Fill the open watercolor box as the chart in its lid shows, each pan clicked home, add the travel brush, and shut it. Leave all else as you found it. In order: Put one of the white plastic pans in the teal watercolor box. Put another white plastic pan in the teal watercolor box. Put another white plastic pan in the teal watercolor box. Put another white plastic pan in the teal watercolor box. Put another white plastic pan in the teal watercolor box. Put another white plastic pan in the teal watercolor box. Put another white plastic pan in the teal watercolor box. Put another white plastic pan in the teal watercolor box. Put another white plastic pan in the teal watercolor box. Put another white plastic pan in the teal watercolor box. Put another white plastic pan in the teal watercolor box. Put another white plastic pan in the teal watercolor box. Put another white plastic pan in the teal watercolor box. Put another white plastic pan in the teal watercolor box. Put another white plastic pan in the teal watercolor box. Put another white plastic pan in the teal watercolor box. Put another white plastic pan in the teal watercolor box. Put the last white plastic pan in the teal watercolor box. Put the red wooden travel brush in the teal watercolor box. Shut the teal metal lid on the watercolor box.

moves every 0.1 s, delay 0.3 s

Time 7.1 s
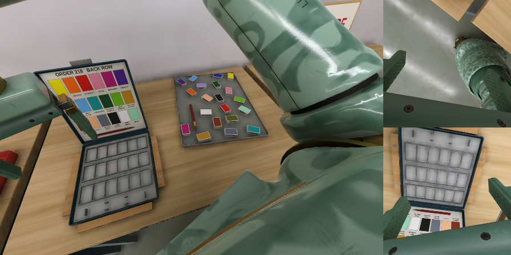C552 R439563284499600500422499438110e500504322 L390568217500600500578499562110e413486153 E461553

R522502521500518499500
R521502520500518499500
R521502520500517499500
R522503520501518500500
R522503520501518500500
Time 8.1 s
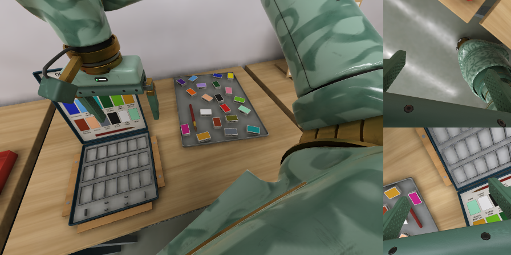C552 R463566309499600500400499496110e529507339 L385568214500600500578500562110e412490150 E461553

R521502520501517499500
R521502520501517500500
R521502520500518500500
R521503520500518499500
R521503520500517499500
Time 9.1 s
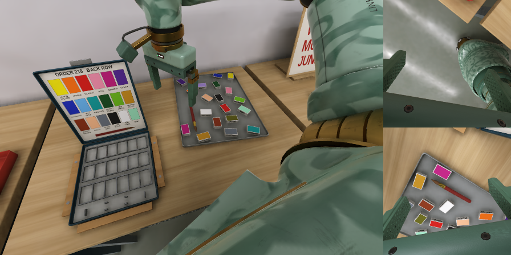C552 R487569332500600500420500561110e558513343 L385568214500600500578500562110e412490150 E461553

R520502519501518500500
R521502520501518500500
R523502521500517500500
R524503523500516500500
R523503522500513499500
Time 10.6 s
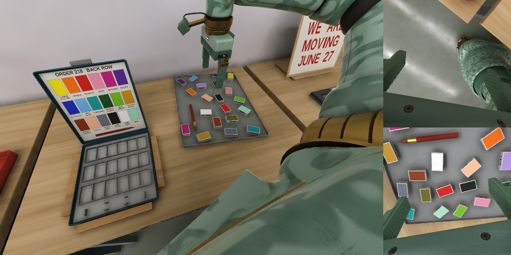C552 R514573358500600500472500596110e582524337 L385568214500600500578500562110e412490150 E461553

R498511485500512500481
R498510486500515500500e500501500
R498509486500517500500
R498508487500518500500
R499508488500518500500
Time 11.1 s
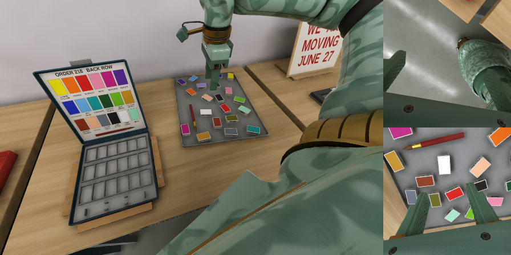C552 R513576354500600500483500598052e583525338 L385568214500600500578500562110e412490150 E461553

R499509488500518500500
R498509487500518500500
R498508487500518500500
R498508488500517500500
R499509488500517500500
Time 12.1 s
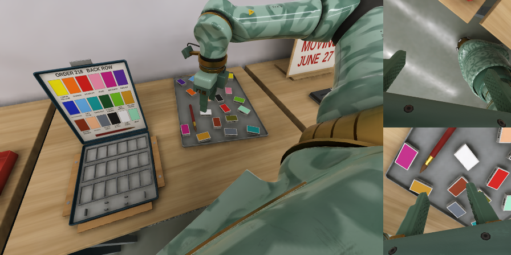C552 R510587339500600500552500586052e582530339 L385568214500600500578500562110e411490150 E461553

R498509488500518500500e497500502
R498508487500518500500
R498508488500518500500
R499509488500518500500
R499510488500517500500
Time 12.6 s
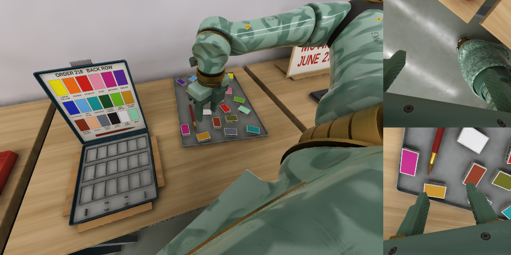C552 R509592333500600500577500563052e580531340 L385568214500600500578500562110e411490150 E461553

R498513487500516501500
R498515487500514500500
R499515490500508500500
R499513495500503500500
R500507497
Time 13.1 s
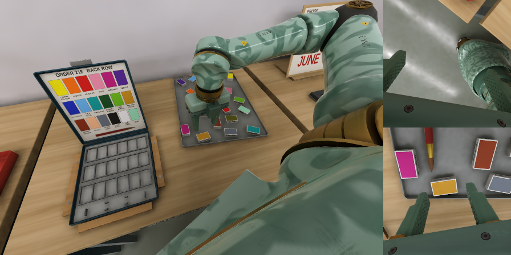C552 R508599326500600500594500535052e578534341 L385568214500600500578500562110e411490150 E461553

hold
hold
hold
R500507501
R500514501
R500514500
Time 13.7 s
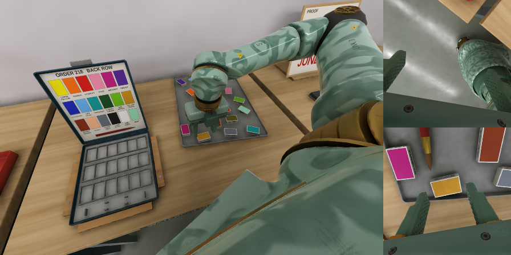C552 R508603324500600500595500530052e576536342 L385568214500600500578500562110e411490150 E461553

R500510500
R501505499
hold
R500500500
R500500500500500500478
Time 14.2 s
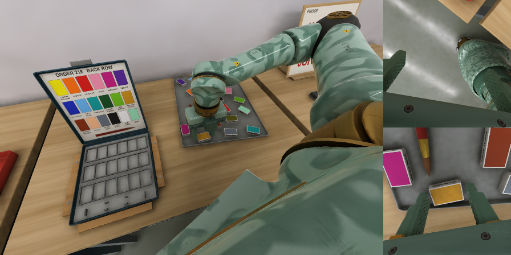C552 R507609324500600500595500530052e575539343 L385568214500600500578500562110e411490150 E461553

R500499500
hold
hold
R500498500
R500491500
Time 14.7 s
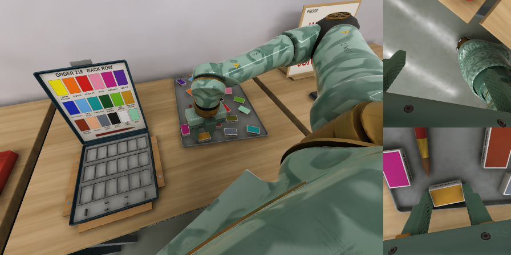C552 R508609324500600500595500530043e575539343 L385568214500600500578500562110e411490150 E461553

R499483499500499500500
R493478496500494500500e492486502
R486478494500488500500
R483483493500484500500
R483491493500483500500
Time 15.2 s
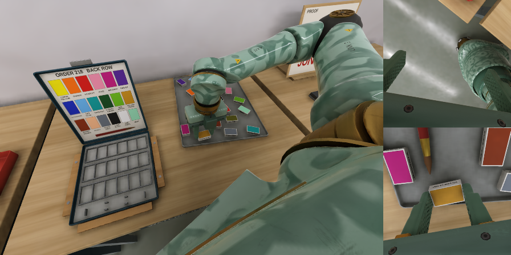C552 R507605324500600500595500531043e575537343 L385568214500600500578500562110e411490150 E461553

R483497493500483501500
R483499492499482501500
R484499492499482500500
R483500493500483500500
R483500493500483501500
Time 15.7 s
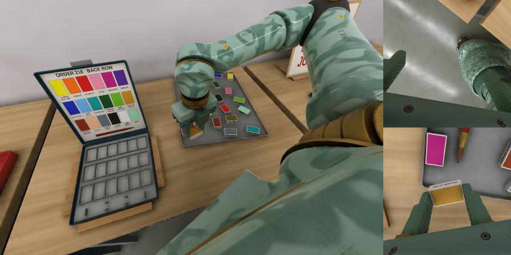C552 R498598320500600500582500557043e565532346 L385569214500600500578500562110e411490150 E461553

R483500493500482501500
R483500492500483500500
R483500492500483500500
R483499493500482500500
R483499493500483501500e478493498
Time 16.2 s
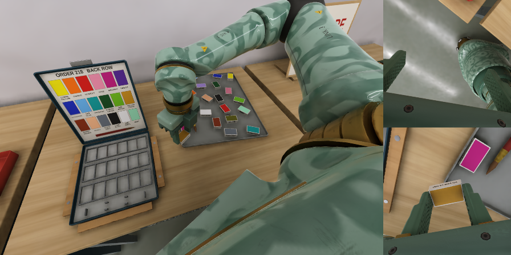C552 R489598316500600500558500581043e552530347 L385569214500600500578500562110e411490150 E461553

R483500493500483501500
R483500493500482500500
R483499492499483500500
R483500492499483501500
R483500493500482501500
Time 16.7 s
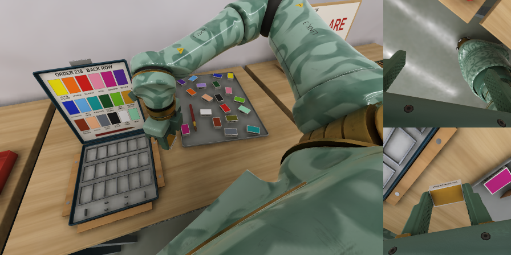C552 R479598312500600500528500596043e540527347 L385568214500600500578500562110e412490150 E461553

R483500493500482500500
R483500492500483500500
R482501492500484500500
R480505491500486500500
R479509491500489501500
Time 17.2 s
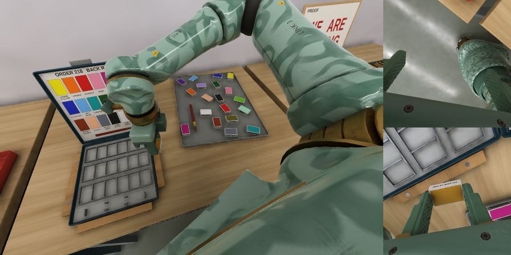C552 R469598308500600500493500600043e528525345 L385568214500600500578500562110e412490150 E461553

R486511494500494501500
R494511497
R499507499
hold
hold
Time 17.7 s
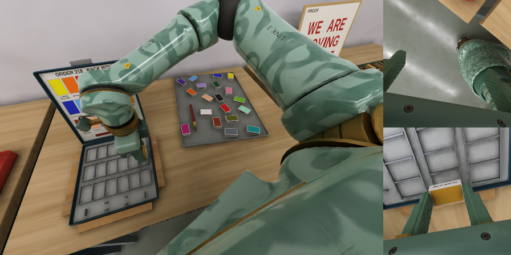C552 R460602304500600500471500596043e517527342 L385568214500600500578500562110e412490150 E461553

hold
hold
R499505500
R498510500
R499509500
R501506500
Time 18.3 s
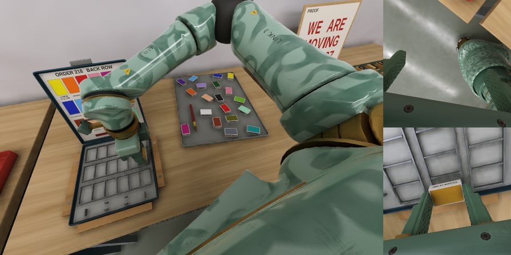C552 R459604304500600500471500596043e516528341 L385568214500600500578500562110e412490150 E461553

R501506500
R500506500
R500508500
R501512500
hold
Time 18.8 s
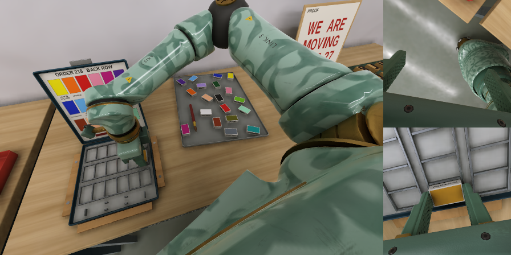C552 R459608304500600500471500596043e515531342 L385568214500600500578500562110e412490150 E461553

R501512500
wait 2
R501506500
R501501500499500500510
R500500500
hold
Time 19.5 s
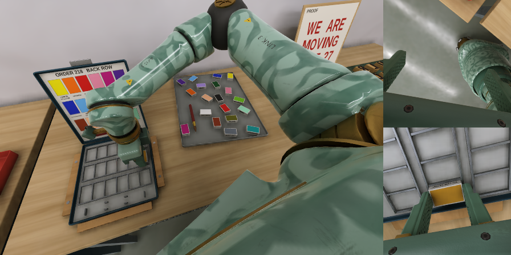C552 R458609304500600501471499596043e515532342 L385568214500600500578500562110e411490150 E461553

hold
R501498499
R501491500
R502482501
R511476506500499500500
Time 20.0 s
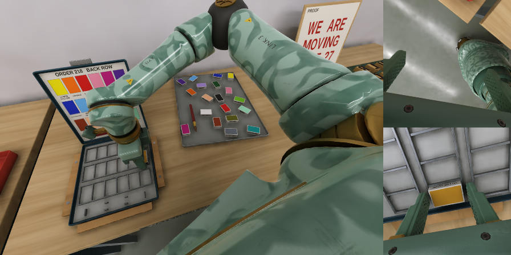C552 R458609304500600500471500596053e515532342 L385568214500600500578500562110e412490150 E461553

R523475512500497499500
R534483520500495499500
R542493524500493500500
R545498526500491500500
R546500525500491499500
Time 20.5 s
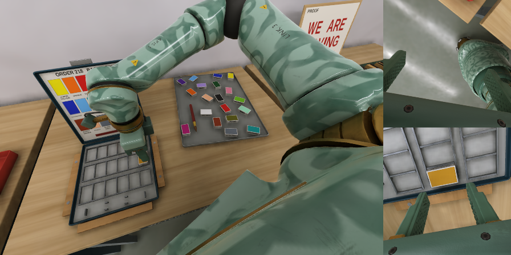C552 R464599307500600500469500595053e523525343 L385568214500600500578500562110e412490150 E461553

R546501525500491499500
R545501526500491499500
R546500526500491499500
R546500526500491499500
R546500526500490500500
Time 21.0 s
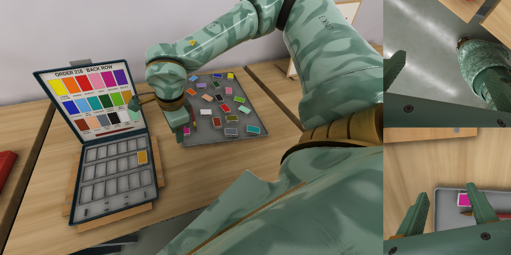C552 R487598320499600500454500589053e552524346 L385568214500600500578499562110e412490150 E461553

R545500525500490500500
R546501526500491499500e549522475
R546501526500491499500e544526473
R546500526501491499500
R545500526501491499500
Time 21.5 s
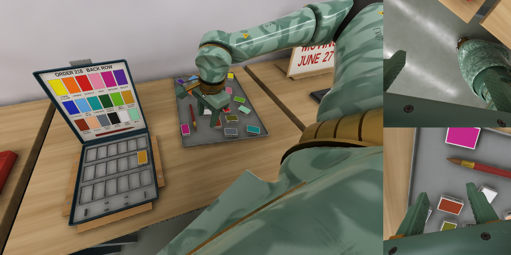C552 R512598334499600499439500579053e584529338 L385568214500600500578499562110e412490150 E461553

R543501525500492499500
R540502523500493499500
R535504520
R528506515501498498500
R517509510
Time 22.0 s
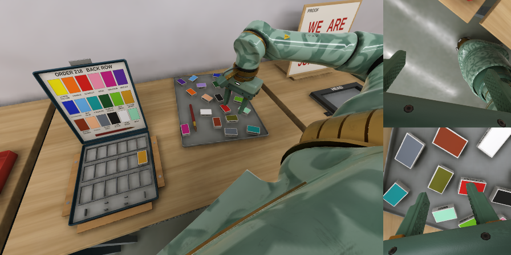C552 R537598348499600499427499568053e604543322 L385568214500600500578500562110e412490150 E461553

R509511505
R504507502500500500500
hold
hold
hold
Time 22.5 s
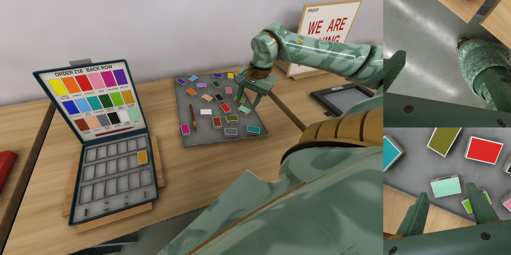C552 R549602355500600500424500565053e609547316 L385568214500600500578500562110e412490150 E461553

R500507500
R500514500500501500500
R501514499
R501510499
R500505499
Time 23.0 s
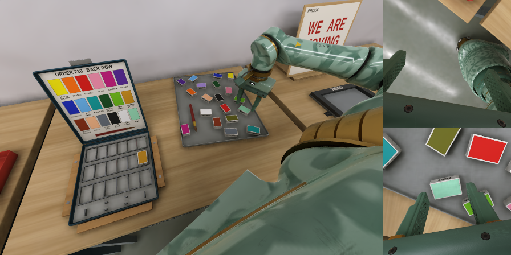C552 R550605355500600500424500565053e609547316 L385568214500600500578500562110e412490150 E461553

hold
R500500500
R501500500500500500477
hold
hold
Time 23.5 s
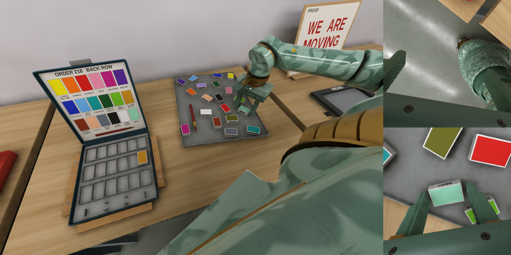C552 R550609355500600500424500565053e609547316 L385568214500600500578500562110e412490150 E461553

hold
R500498499
R499490499
R497481498
R488476492500501500500
R477475484500503500500
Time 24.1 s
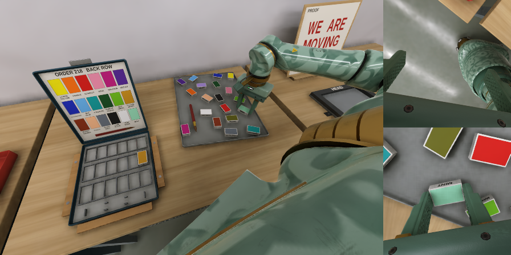C552 R550608355500600500424500566043e610548315 L385568214500600500578500562110e412490150 E461553

R466484477500505499500
R458494472500507500500
R456500470500508500500
R456501469499509500500
R455501469499509501500e461477531
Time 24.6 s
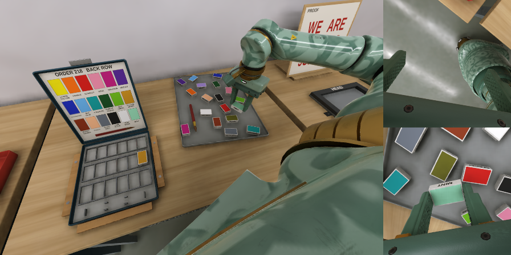C552 R538598347501600501428500570043e606544320 L385568214500600500578500562110e412490150 E461553

R456501469500509501500e457478528
R457500469500509501500e452482526
R456501467500509501500
R457501467500509501500
R457501466499510501500
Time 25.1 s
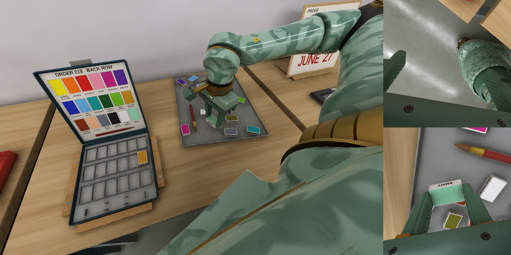C552 R513598331501600501441500581043e586532337 L385568214500600500578500562110e412490150 E461553

R457501465499510501500
R458501465500509501500
R458500464500509501500
R459500465500509501500
R460501466500508501500
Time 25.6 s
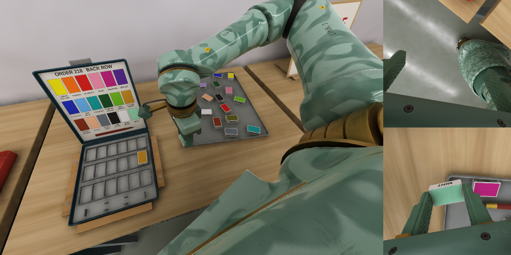C552 R490598312501600500457500590043e553528347 L386568213500600500578500562110e412490150 E461553

R463502467500506501500
R469505472499504501500
R476509479499502501500
R485512488500501501500
R493513494
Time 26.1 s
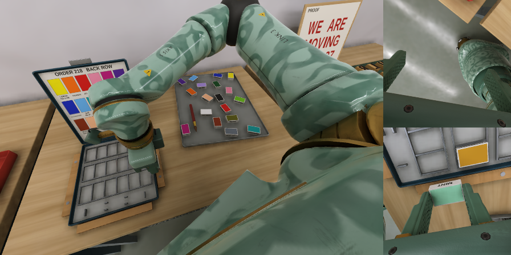C552 R469599293501600500470500595043e521530343 L386568213500600500578500562110e412490150 E461553

R498507498
R499502500
hold
hold
R500503500
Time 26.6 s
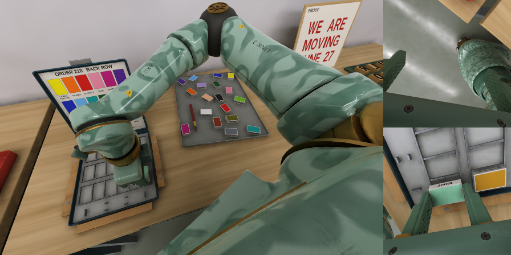C552 R463604289500600500471500596043e511534340 L386568213500600500578500562110e412490150 E461553

R500506499
R501507499
R501506500
R501505500
R500506500
R500508500
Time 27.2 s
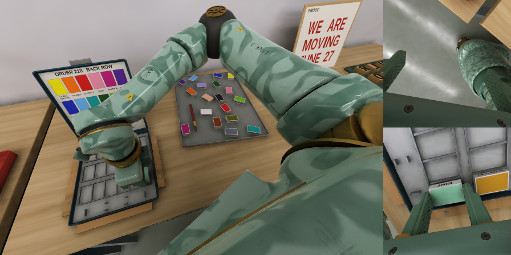C552 R463607289501600500471500596043e511536340 L386568213500600500578500562110e412490150 E461553

R501512500
R501513500
hold
hold
R501506500
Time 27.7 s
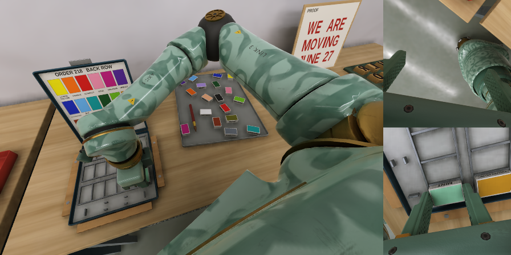C552 R463609289500600500471500596043e510537340 L385568214500600500578500562110e412490150 E461553

R500501500500501500510
hold
hold
R501498499
R501497500
R500491501
